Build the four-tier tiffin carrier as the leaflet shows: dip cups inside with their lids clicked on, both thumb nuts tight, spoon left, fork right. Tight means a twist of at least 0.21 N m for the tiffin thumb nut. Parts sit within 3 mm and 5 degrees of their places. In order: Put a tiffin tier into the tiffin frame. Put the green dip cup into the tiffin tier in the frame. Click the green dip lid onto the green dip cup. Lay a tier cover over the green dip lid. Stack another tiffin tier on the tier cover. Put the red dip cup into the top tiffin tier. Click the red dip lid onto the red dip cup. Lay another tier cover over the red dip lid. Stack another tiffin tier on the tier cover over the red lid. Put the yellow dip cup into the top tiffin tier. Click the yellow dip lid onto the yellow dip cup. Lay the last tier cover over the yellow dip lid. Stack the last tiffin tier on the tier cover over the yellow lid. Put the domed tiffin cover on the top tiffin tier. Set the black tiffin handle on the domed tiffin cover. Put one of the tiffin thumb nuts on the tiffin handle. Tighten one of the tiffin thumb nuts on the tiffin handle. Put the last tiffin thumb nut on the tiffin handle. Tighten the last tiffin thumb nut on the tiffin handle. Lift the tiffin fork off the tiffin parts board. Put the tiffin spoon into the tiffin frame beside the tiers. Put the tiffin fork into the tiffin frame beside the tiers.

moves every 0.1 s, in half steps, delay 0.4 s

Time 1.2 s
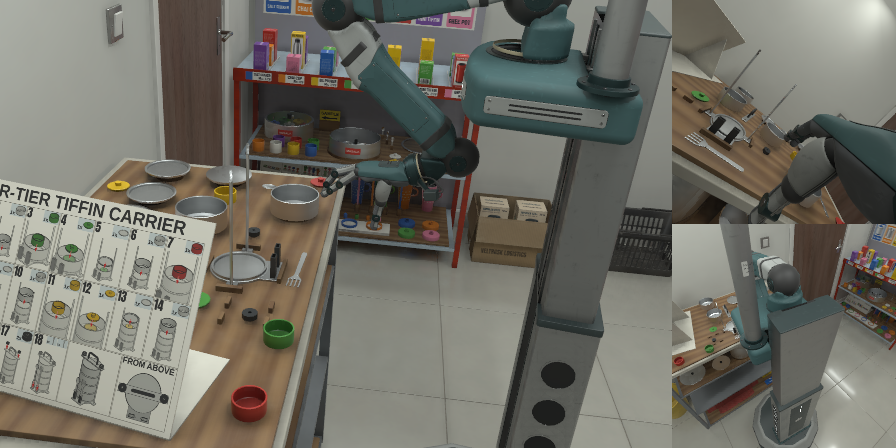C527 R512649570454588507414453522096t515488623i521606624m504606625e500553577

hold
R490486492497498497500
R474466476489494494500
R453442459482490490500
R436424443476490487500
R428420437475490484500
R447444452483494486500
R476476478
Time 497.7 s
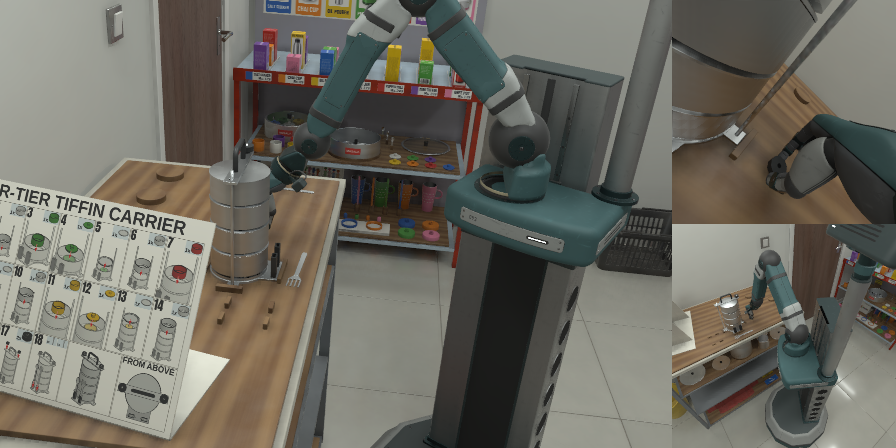C527 R462673586500600500401500512011t515528624i515564625m506544568e536544581

R492392500
R488392497m500501499
R487392493500498500500
R484392490500496500500
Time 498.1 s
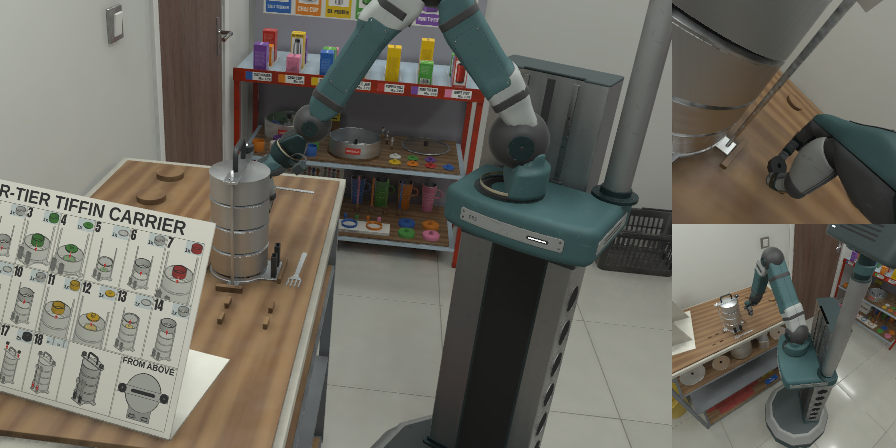C527 R461661586500600500401500512011t515528624i515564625m506544565e543538580

R483392486500494498500
R480396477502492498500
R478398469502490498500
R477402456502488498500
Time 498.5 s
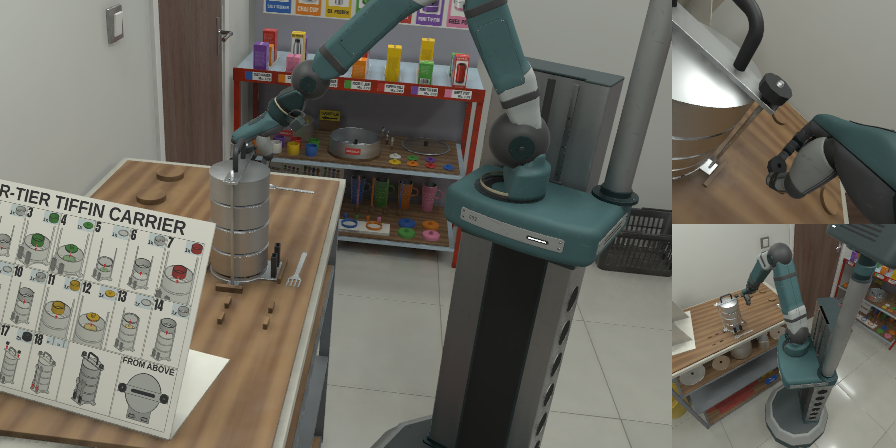C527 R459636585499600500401499511011t515528624i515564625m506545563e559530578

R477408446503484497500
R478420430503480495500
R481432418505476495500
R484448404505474495500
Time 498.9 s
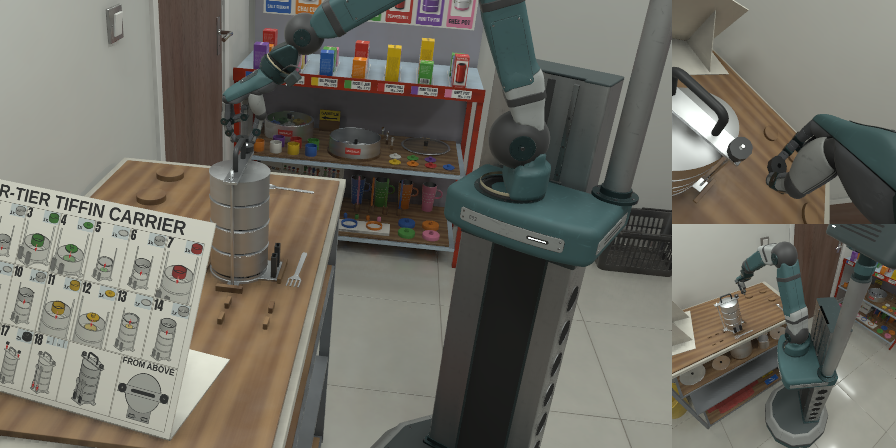C527 R455614580500600501400500505011t515528624i515564625m506545563e565528576

R490464396503474497500
R497490389503476497500
R505512389500478498500
R516538399496486501500
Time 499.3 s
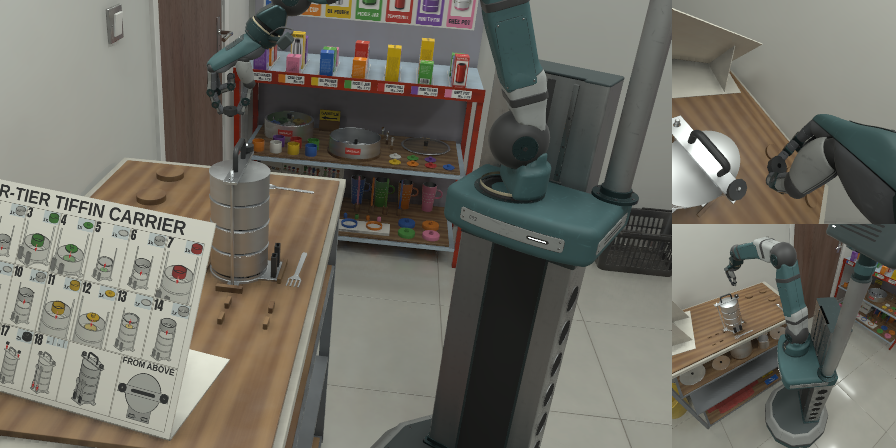C527 R451600568503600504400503493011t515528624i515564625m506545563e565528574

R522556415493492503500
R525562442491500504500
R522554466491504504500
R514532484493504503500
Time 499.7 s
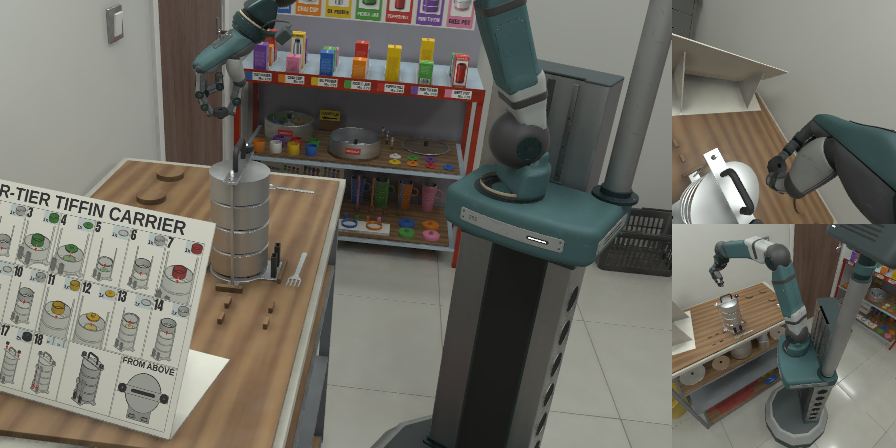C527 R451597545504600507404506474011t516528624i515564625m506545563e561529568

hold
hold
R500500500
hold
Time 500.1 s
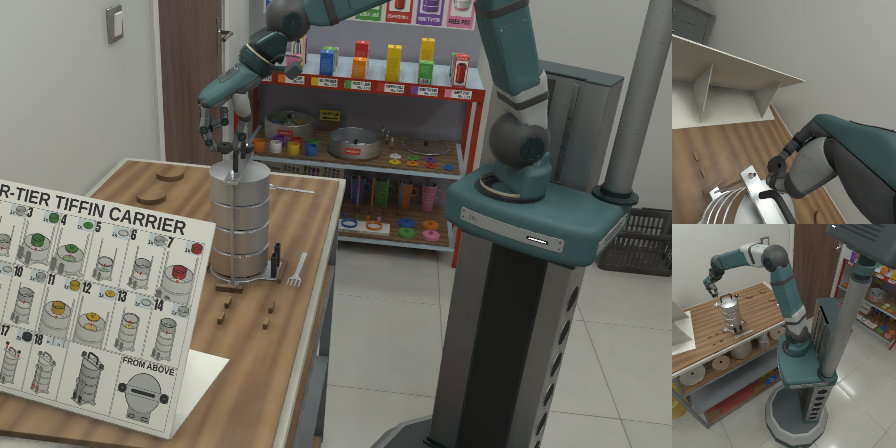C527 R455609535502600501404502473011t516528624i515564625m506545563e562529567

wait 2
R509510498498500502500
R517520497497502503500
R515522497
R506518499
R500516500
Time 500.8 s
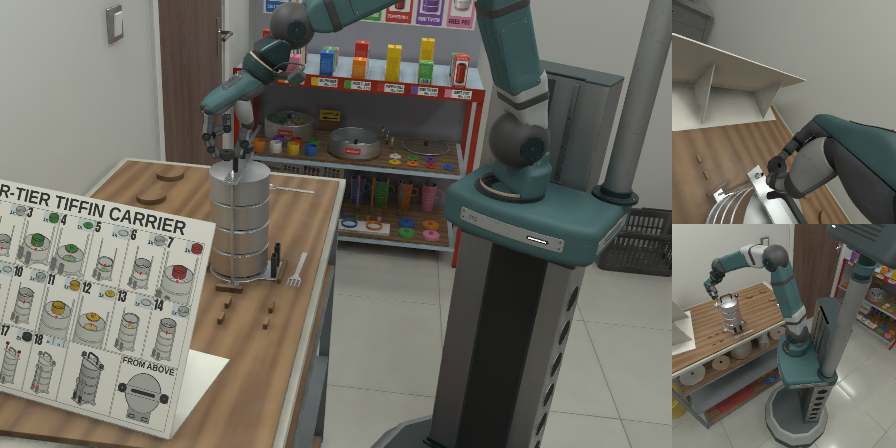C527 R455609534501600501404502474011t516528624i515564625m506545563e563529567

R498512500
R500510500
R500512500
R500516500
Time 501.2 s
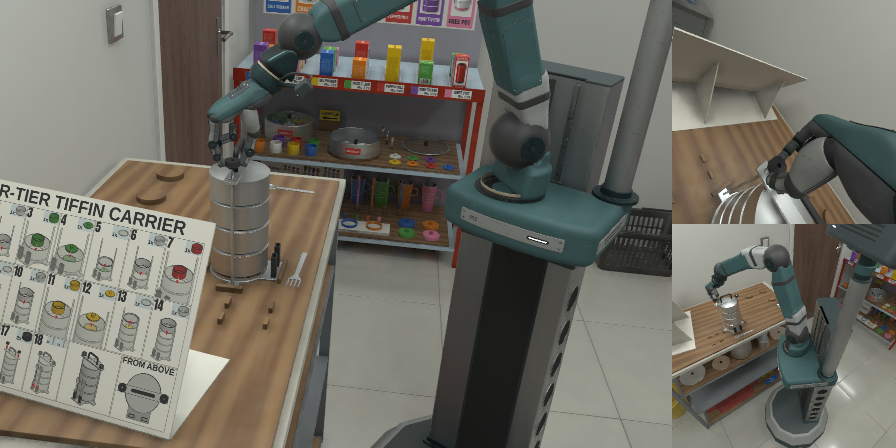C527 R458613534500600499403500474011t516528624i515564625m506545563e564528567

R500518500
hold
hold
hold
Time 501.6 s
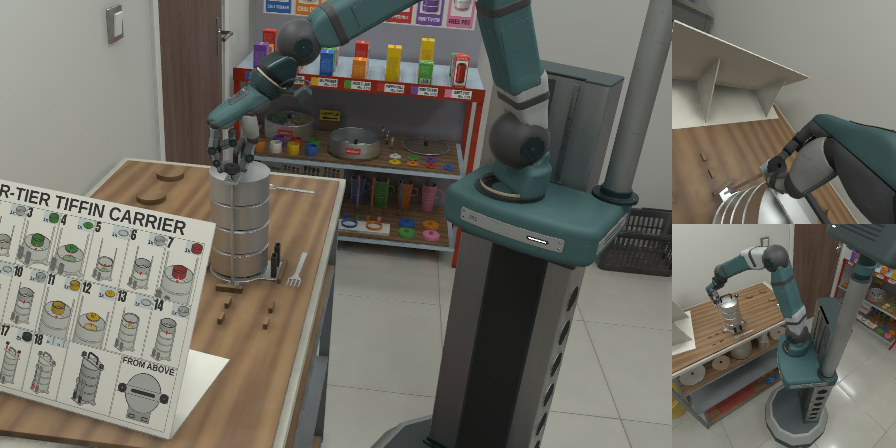C527 R457616534500600499403500474011t516528624i515564625m506545563e563529567

Rt500510498
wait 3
R499500504482526498500t500514496i502486496
R500498508462552496500t500515496i502485496
R502500511451564498500t501516495
R504500511451560502500t501512497i502488497
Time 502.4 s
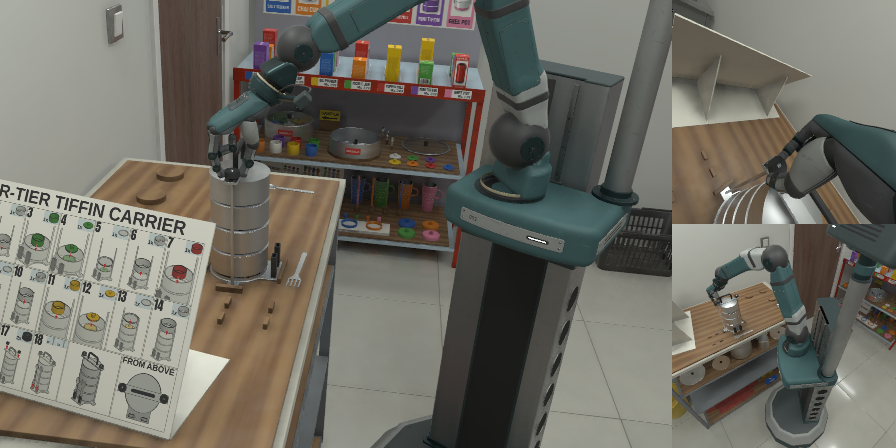C527 R458618534500600499403500474011t515528624i515564625m506545563e562529566

R502500509469538503500t501504499i501496499
Rt501498500i500501499
R500500502498502500500t501496500i500503499
Rt501496500i500504500
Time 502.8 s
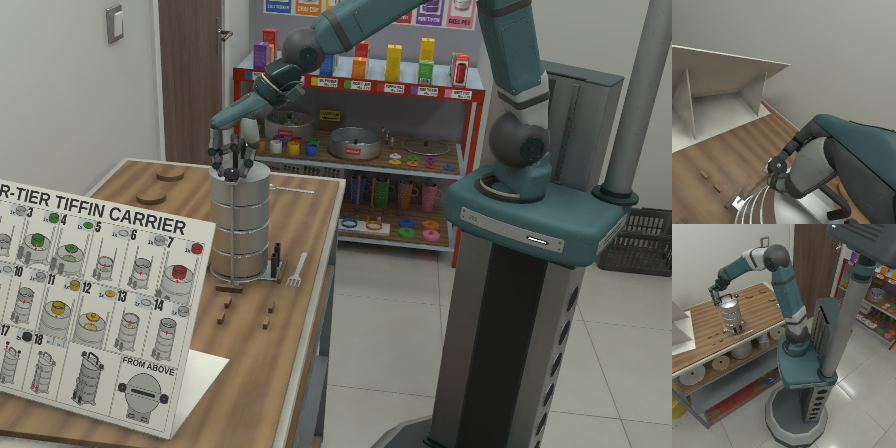C527 R458618534499598478400499503011t514528624i515564625m506545563e564528568

Rt500497500i500503500
Ri500503500m500499502
Rt501499500m500499506
Rm500498507
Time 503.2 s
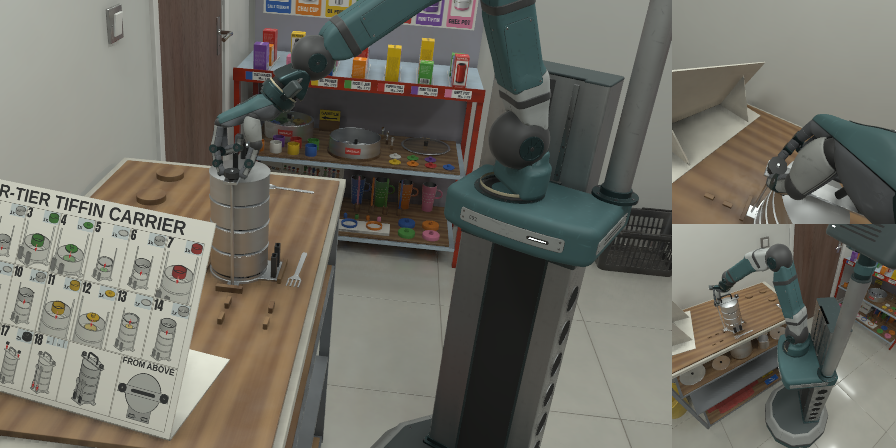C527 R458618534493593465402500520015t514526624i515566625m506545563e566528568

Rm500499507
Rm500500506
Rm500500502
Rm500500502
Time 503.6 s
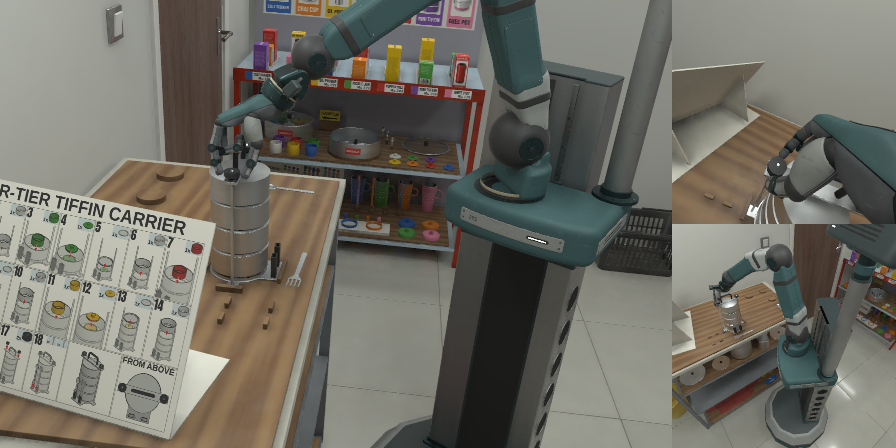C527 R458618534493593465402500520018t514523624i515570625m506544565e566528568

Rm500501502
hold
hold
R499500496521474498500
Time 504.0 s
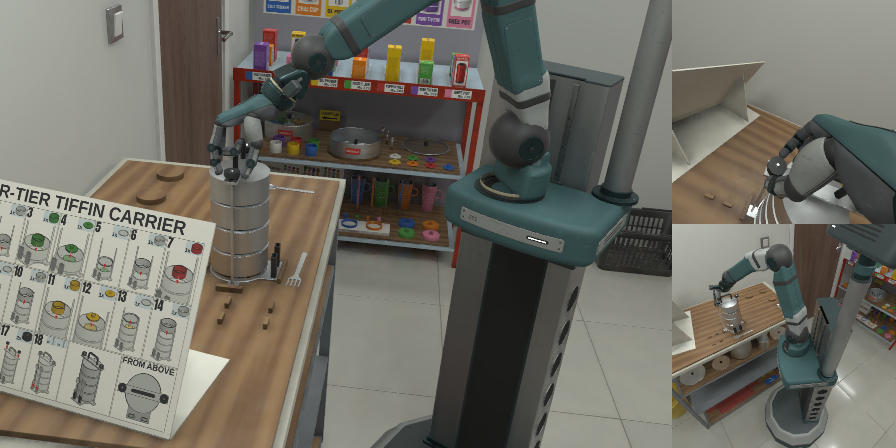C527 R458618534493594465402500520018t515523624i515570625m506543574e566528568

R498498491544448497500
R498500489555430502500
R501500488556424508500
R504500489556420516500
R506500489556420524500
R508502490554422534500
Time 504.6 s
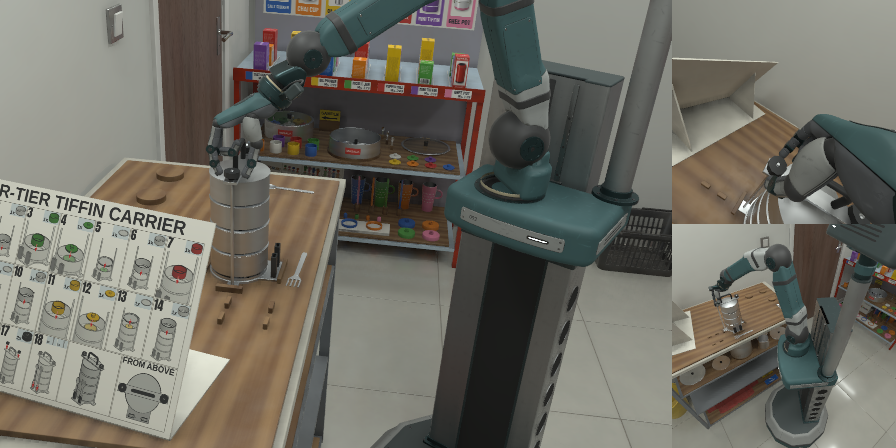C527 R458618534500599483400499497019t515523624i515570625m506544574e563529567

R512504492550426542500t500504500i500497500
R513504495545438547500
R513506495539448549500i500497500
R507504497523470534500t500503500i500497500
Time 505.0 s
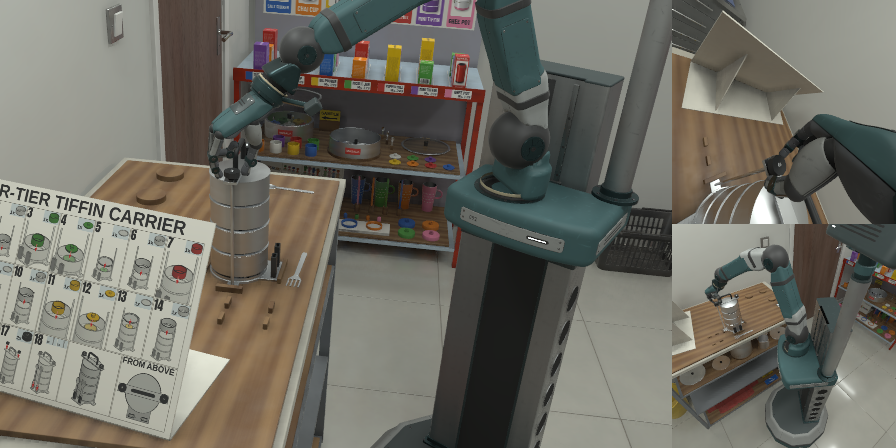C527 R458618534489598516414498449019t515523624i515570625m506544574e563529566

Rt500499500i500497500
R500500500502498500500i499500500
R498500500499502496500t500507498i501494498m500500499
R496498501484520478500t501515496i502487496m500500497
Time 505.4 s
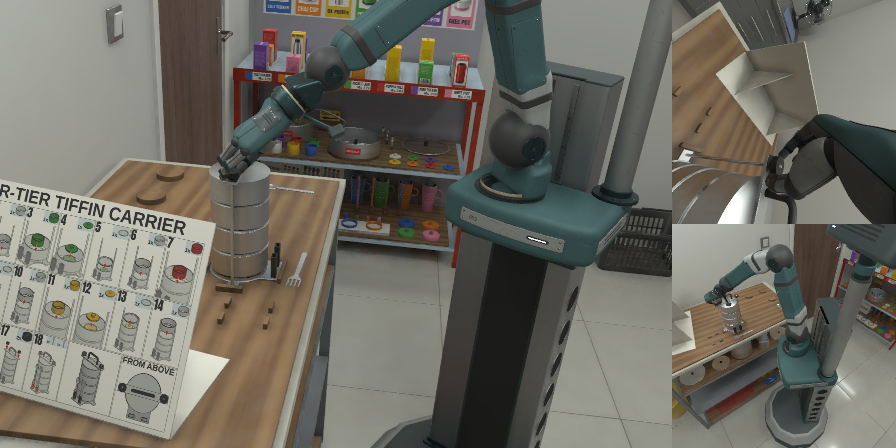C527 R459618533448579532447499416014t515526624i515568625m506544574e569527567

R489496502468540458500t501519495i503483495
R487494503458556450500m500500497
R489496506453566453500i502484495m500500497
R490496508449574462500t503518495m500500497
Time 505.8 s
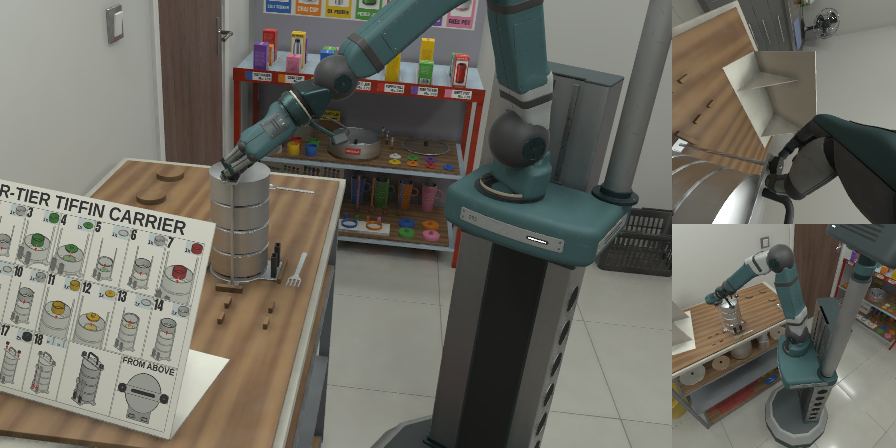C527 R459618533444576532449499414013t516527624i515566625m506544574e569527567

R492498510445580470500t504518495m500500497
R495500513443582480500m500500497
R497500514443580488500t504514497i501488497
R501502513444574494500t501505499i500496499m500500501
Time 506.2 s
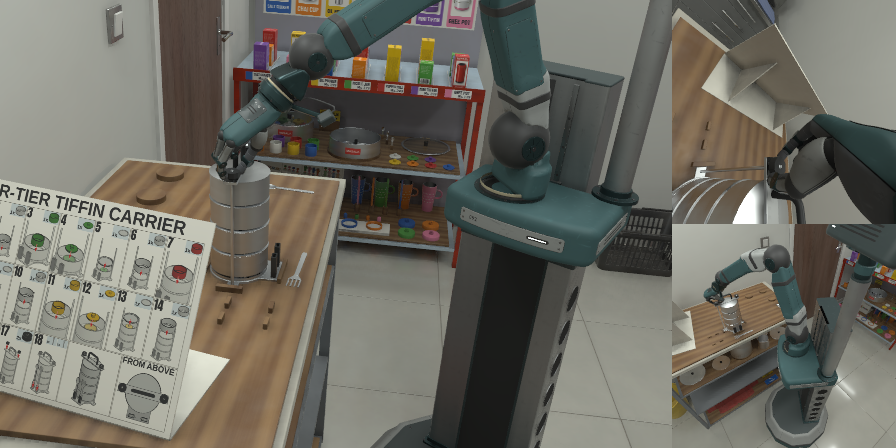C527 R458618533480595523422499437010t514529624i517564624m506544570e564528566

R503502513449564501500t499499500i500501500
R502502509467538503500t499497500i500503500
R499500504491512502500
R497500497521478498500
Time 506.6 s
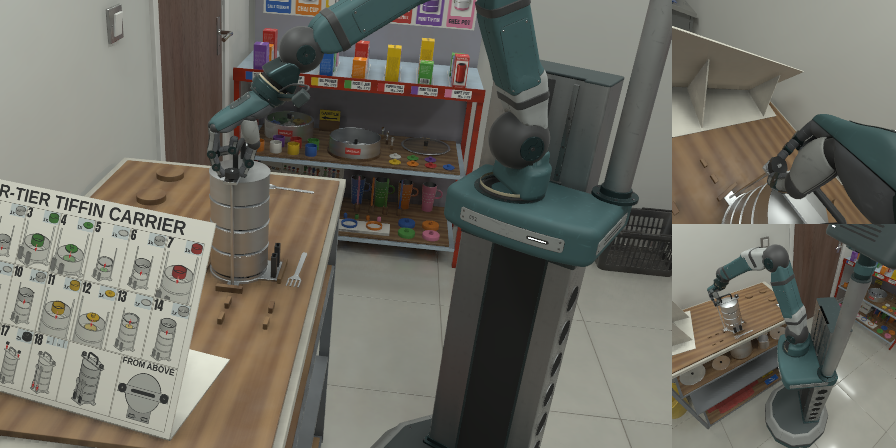C527 R458618534500599483400499497011t514529624i516564625m507544567e564528568

R495498493542450497500t500498500i500499500m500500501
R498498489553432501500t500498500
R501498488556424508500i500499500
R504500489556418516500m500500501
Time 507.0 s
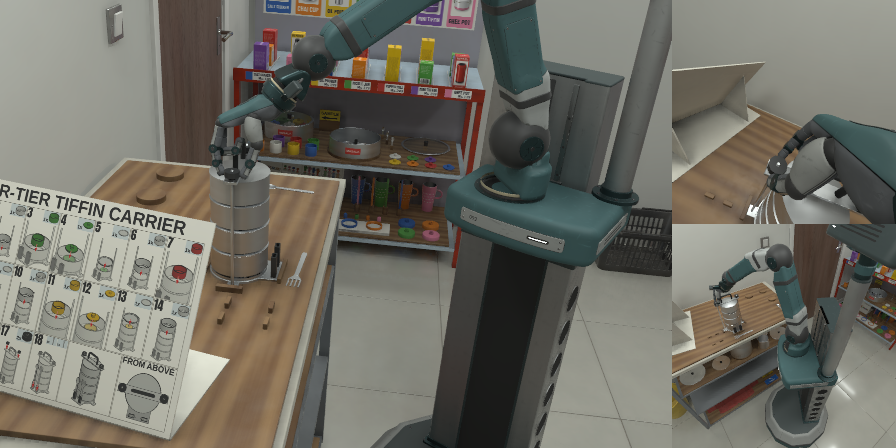C527 R458618534493594466402499520014t513526624i516567625m507544568e566528568

R506502489556418524500
R510502490554420534500
R512502490550428542500t502505500i499497500m500500505
R513504495545438548500
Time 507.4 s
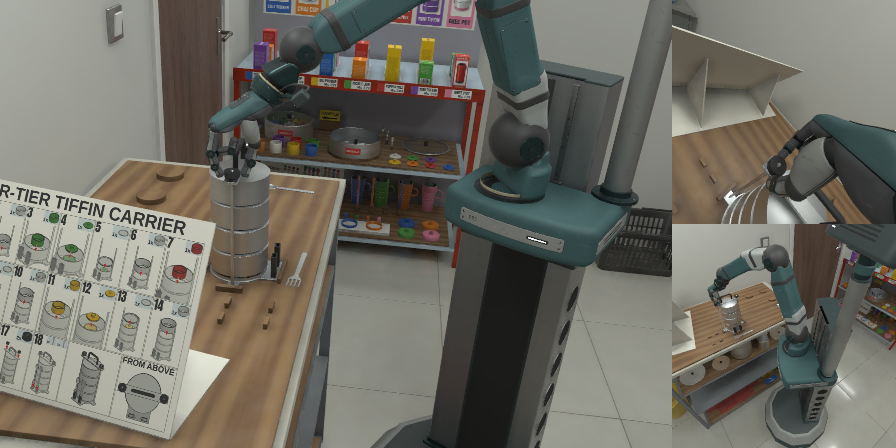C527 R458618534498600503405498469016t513524624i516567625m507544569e563529566

R511506496539448547500i499500500
R509504498524470532500i500498500m500500501
R504502499510488512500t501509498i502490498m500500498
R500502498502498502500t501516496i503482495m500500497
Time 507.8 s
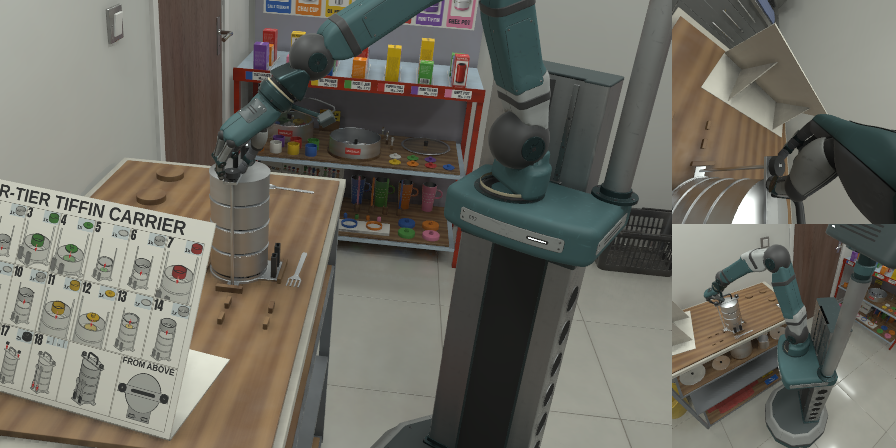C527 R458618533469591528431498428015t514525624i516567625m507544571e566528566

R498500500497502495500t501518494i503481493m500500497
R496498501484520478500t501520494i503480493m500500497
R491496502470540459500i503481494m500500497
R489494504457556452500m500500497
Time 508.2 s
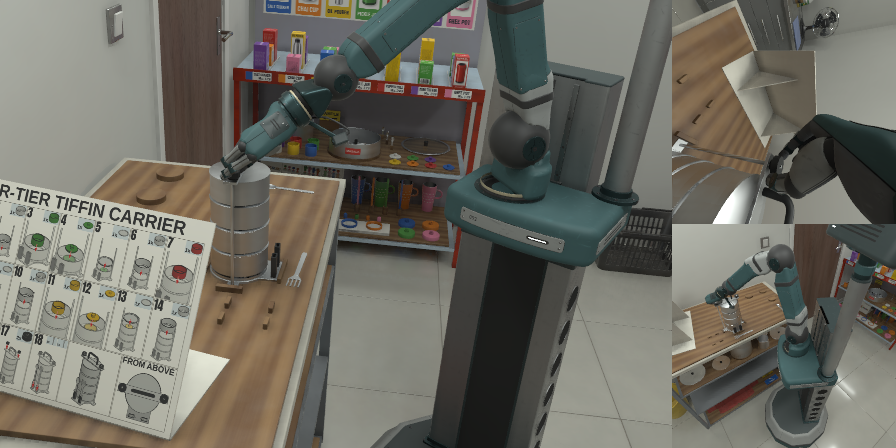C527 R459618533442574532451500413012t515528624i515566625m507544573e570527567

R489496506453566453500m500500497
R490496508449574460500t503517495i502485495m500500497
R492498510445580470500t504510498i501491498m500500497
R495500513443582480500i500492498m500500497
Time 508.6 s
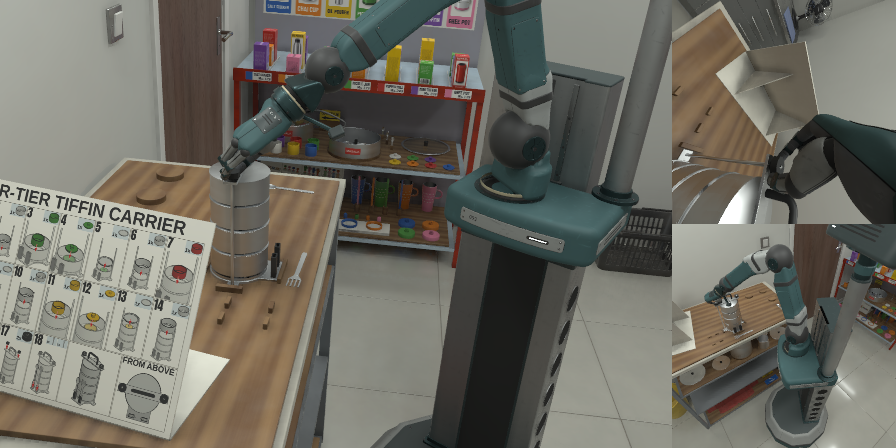C527 R458618533463588529435499424010t513528624i516564625m507544570e566528566

R499502514443580488500t503507499i500495499
R501502513444574494500t500502499i500498499m500500501
R501502513449564501500t499499500i501500500
R502502509467540503500t499497500i501502500
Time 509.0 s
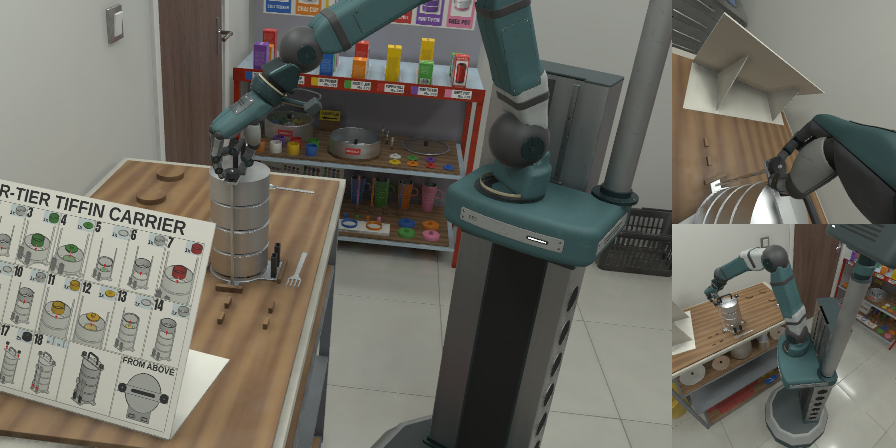C527 R458618533495600508408499462011t512528624i516564625m507544566e563529566

R501502504491512502500t500496500i501503500
R497500497521476498500
R495498493542450497500i500502500
R498498489553432501500t501499500i499501500m500500504
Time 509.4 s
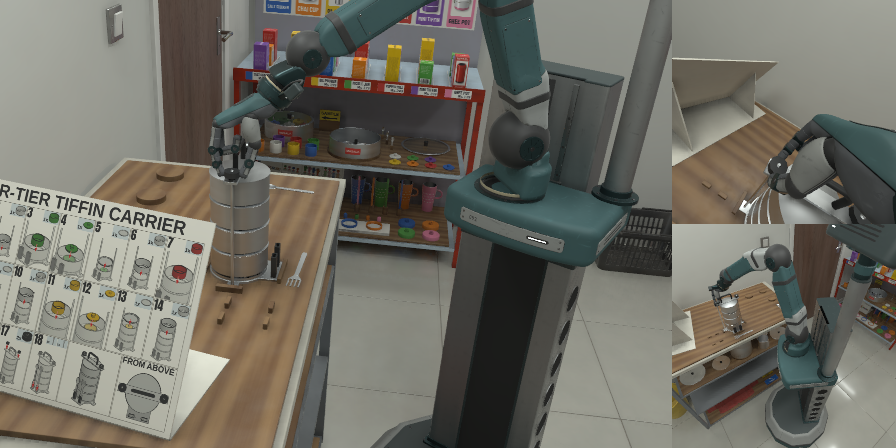C527 R458618534495595470401499514012t512528624i516565625m507544566e565528568

R501498488556424508500t502499500i499501500m500500506
R504498489556420516500i499501500
R506500489556418524500m499500504
R508502490554422534500t501500500
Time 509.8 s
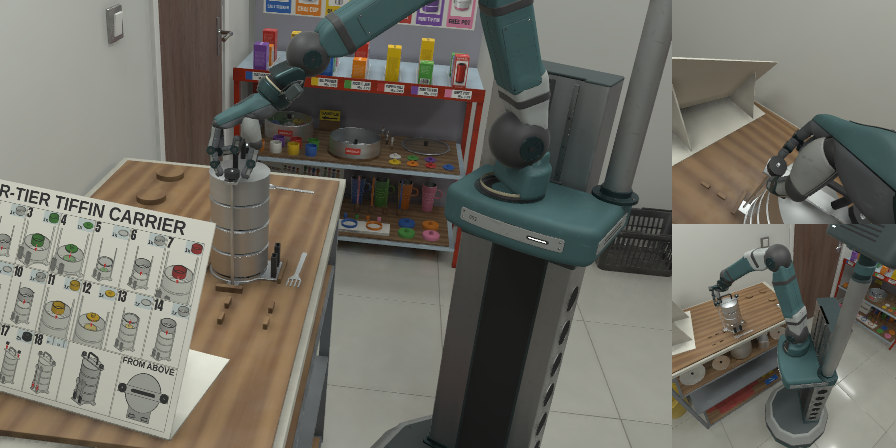C527 R458618534498598478400499503017t512524624i517568625m507544566e564528568

R512504492550428542500t501505500i500496500m500500502
R513504495545436548500m500500501
R513506495539448549500i500496500
R509504498524470532500t500504500i500495500
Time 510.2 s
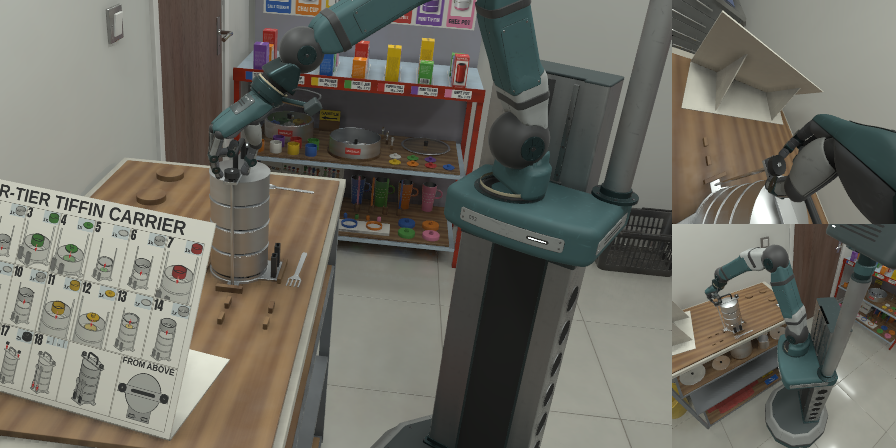C527 R458618534485597520418499443018t514523624i515570625m506544573e564528566

R502502498510488512500t500503499i500496499
Rt501510498i502488497m500500498
R498500500497504495500t502517495i503482494m500500497
R496498501484520478500t502519494i503482494m500500497
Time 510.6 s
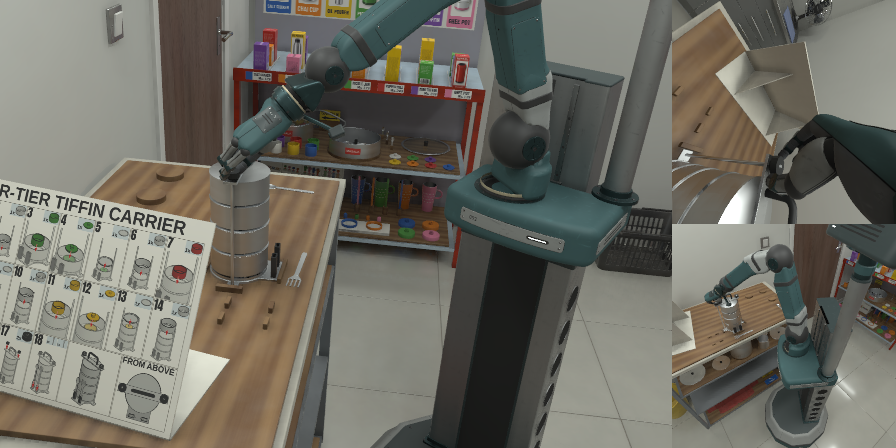C527 R459618533448579532446499416014t515527624i515567625m506543574e569527567

R491496502470538459500t501520494i502482494m500500497
R489494504459556452500i502482494m500500497
R489496506453568453500t503519494m500500497
R490496508447576462500m500500497
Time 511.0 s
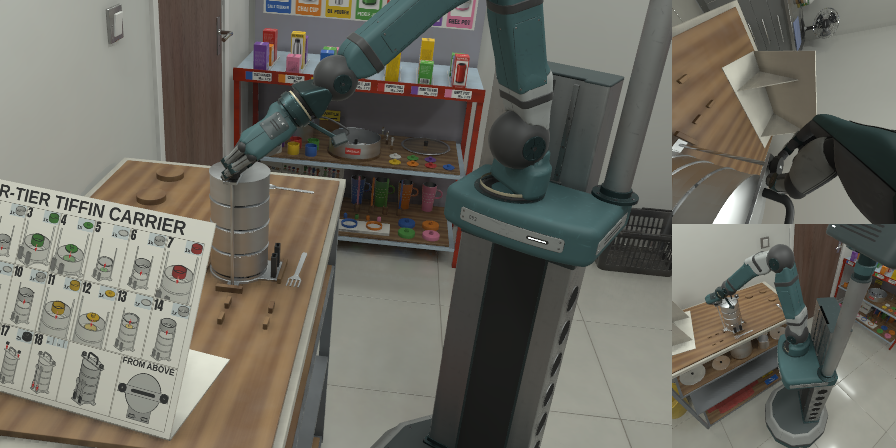C527 R459618533443575532450499413011t515528624i516565625m506544572e569527567

R491498512445580470500
R495498513445582480500m500500497
R497500514444580486500t503514496i502486496
R501502513444574494500t501505499i501495499m500500501
